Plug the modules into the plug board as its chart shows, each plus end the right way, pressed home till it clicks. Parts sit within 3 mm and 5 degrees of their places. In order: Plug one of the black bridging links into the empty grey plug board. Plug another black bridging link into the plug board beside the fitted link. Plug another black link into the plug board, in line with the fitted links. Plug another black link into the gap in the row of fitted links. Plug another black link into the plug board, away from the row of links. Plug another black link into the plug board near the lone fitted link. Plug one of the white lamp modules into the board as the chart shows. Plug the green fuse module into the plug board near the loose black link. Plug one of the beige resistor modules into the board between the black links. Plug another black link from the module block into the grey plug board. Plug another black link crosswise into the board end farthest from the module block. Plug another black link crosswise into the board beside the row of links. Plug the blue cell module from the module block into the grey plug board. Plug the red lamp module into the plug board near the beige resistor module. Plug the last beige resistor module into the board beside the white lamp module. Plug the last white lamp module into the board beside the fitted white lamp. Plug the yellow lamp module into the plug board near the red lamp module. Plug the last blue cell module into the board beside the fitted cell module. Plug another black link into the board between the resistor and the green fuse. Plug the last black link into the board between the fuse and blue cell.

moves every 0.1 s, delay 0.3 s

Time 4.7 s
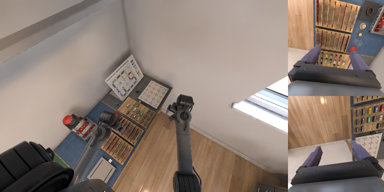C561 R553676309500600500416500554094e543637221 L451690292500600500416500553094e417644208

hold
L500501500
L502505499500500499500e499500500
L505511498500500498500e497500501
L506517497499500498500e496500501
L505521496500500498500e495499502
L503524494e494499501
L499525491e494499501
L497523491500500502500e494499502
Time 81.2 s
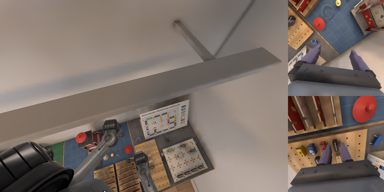C560 R493746242500600500470500595030e531654168 L450711285500600500415500553094e411646209

hold
hold
hold
R500498500
R500488500e507500497
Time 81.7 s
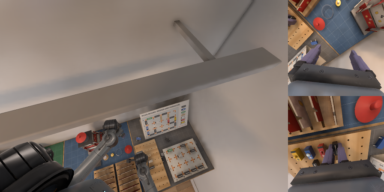C560 R493750242500600500470500595015e529654170 L450711285500600500415500553094e411646209

R502476500
R515466500
R529465499
R545477500499500500500
R555491500
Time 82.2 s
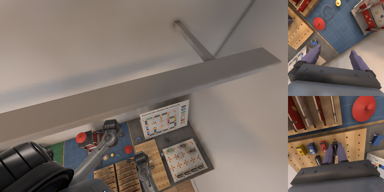C560 R496740242500600500470500595015e534654166 L450711285500600500415500553094e412646208

R560498500
R561500500
R561500500
R560500500
R560500500
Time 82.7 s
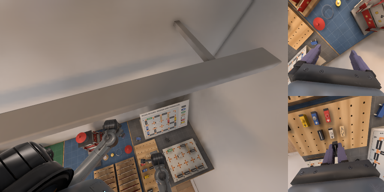C560 R525734242500600500470500595015e536652156 L450711285500600500415500553094e412646208

R560500500
R561500500
R560500500e508503517
R560500500
R561500500
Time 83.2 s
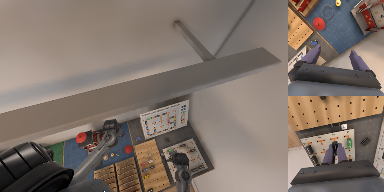C560 R558734242499600500469500595015e533653159 L450711285500600500415500553094e412646208

R559500500
R559501500
R556508500
R548516500
R529521500
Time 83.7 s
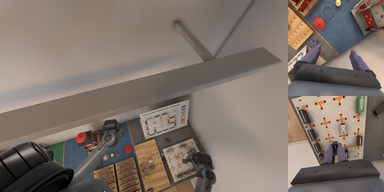C560 R591734242499600500470500595015e543654172 L450711285500600500415500553094e411646209

R510523500
R500516500
hold
hold
hold
